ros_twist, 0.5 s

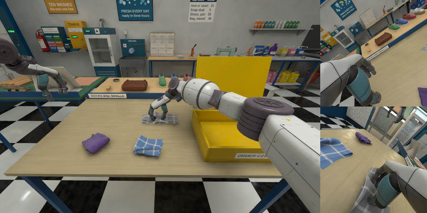R 912 11 21, 1 0 -100, -1 100 0, 37, tips 21 29 153, 34 88 155, 9 83 154. L 799 521 255, 0 0 -100, -100 0 0, 60, tips 21 -18 153, 34 -98 154, 9 -99 154. Base. Head 0 32. Camera 245 0 520, 85 0 -52, 0 -100 0

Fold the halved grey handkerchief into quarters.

right_twist: {linear: {x: 0.000, y: 0.000, z: 0.000}, angular: {x: 0.00, y: 0.00, z: 0.00}}
right_gripper: {position: 0.018}
right_thumb: {thumb_x: 0.002, thumb_y: 0.016, thumb_z: 0.000}
right_index: {index_x: 0.000, index_y: -0.016, index_z: 0.000}
right_middle: {middle_x: 0.000, middle_y: -0.015, middle_z: 0.000}
left_twist: {linear: {x: 0.000, y: 0.000, z: 0.000}, angular: {x: 0.00, y: 0.00, z: 0.00}}
left_gripper: {position: 0.061}
left_thumb: {thumb_x: 0.000, thumb_y: 0.000, thumb_z: 0.000}
left_index: {index_x: 0.000, index_y: 0.000, index_z: 0.000}
left_middle: {middle_x: 0.000, middle_y: 0.000, middle_z: 0.000}
cmd_vel: {linear: {x: 0.000, y: 0.000}, angular: {z: 0.000}}
head: {pan: 0.00, tilt: 0.00}
